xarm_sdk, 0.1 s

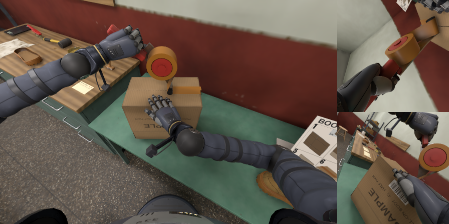R 433 32 996, 37 18 -91, 82 40 42, 32, tips 55 104 75, 26 145 95, 4 156 99, -17 146 95, -40 123 84. L 620 104 1249, 95 -30 1, 29 93 -24, 0, tips 39 -70 103, 19 -32 84, 6 -31 76, -10 -34 76, -18 -27 72. Base. Head 0 52. Camera 123 -1 1462, 62 0 -79, 0 -100 0
right.set_servo_cartesian([433.3, 32.0, 996.4, 155.5, 0.0, 115.8])
right.set_gripper_position(283)
right.move_thumb(55.4, 103.8, 74.9)
right.move_index(25.9, 145.3, 94.8)
right.move_middle(4.1, 156.1, 98.9)
right.move_ring(-17.4, 146.5, 94.8)
right.move_little(-39.9, 122.9, 84.2)
left.set_servo_cartesian([619.9, 103.7, 1249.4, -87.8, 76.0, -105.3])
left.set_gripper_position(0)
left.move_thumb(38.8, -69.8, 103.3)
left.move_index(19.4, -31.7, 84.2)
left.move_middle(5.6, -30.7, 76.0)
left.move_ring(-9.6, -34.3, 76.5)
left.move_little(-17.9, -27.4, 72.4)
base.move(0.0, 0.0, 0.0)
head.move(0.0, 52.0)

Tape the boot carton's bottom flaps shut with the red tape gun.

right.set_servo_cartesian([433.2, 32.0, 988.7, 157.0, 0.0, 115.9])
right.set_gripper_position(252)
right.move_thumb(55.4, 104.1, 75.0)
right.move_index(26.9, 144.1, 96.2)
right.move_middle(4.1, 153.1, 101.9)
right.move_ring(-17.4, 145.2, 97.2)
right.move_little(-39.8, 121.6, 85.6)
left.set_servo_cartesian([622.0, 143.8, 1243.2, -89.1, 77.0, -106.5])
left.move_thumb(36.3, -86.0, 87.2)
left.move_index(19.1, -30.4, 82.5)
left.move_middle(5.2, -30.5, 71.1)
left.move_ring(-9.8, -34.6, 74.5)
left.move_little(-17.3, -27.5, 68.2)
head.move(0.1, 51.9)
